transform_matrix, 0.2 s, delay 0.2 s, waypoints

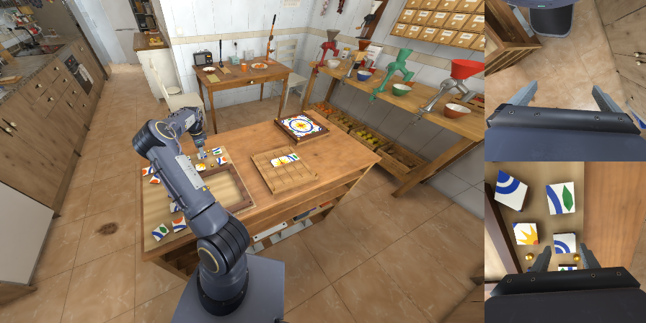R 339 -672 54, 0 1 -100, 58 -81 -1, 56. L 406 183 323, 0 0 -100, 0 100 0, 110. Base. Head -79 47. Camera -12 -80 666, 13 -67 -73, -98 -20 0
right matrix: 0.811 0.585 -0.002 0.339 0.585 -0.811 0.006 -0.672 0.002 -0.006 -1.000 0.054; gripper: 0.056
left matrix: -1.000 0.000 -0.002 0.406 0.000 1.000 0.001 0.183 0.002 0.001 -1.000 0.323; gripper: 0.110
base: 0.000 0.000 0.000
head: -1.373 0.820

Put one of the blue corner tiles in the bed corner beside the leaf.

right matrix: 0.811 0.585 -0.002 0.338 0.585 -0.811 0.005 -0.671 0.001 -0.006 -1.000 0.045
left matrix: -1.000 0.000 -0.001 0.406 0.000 1.000 0.000 0.184 0.001 0.000 -1.000 0.323
base: 0.000 0.001 0.001
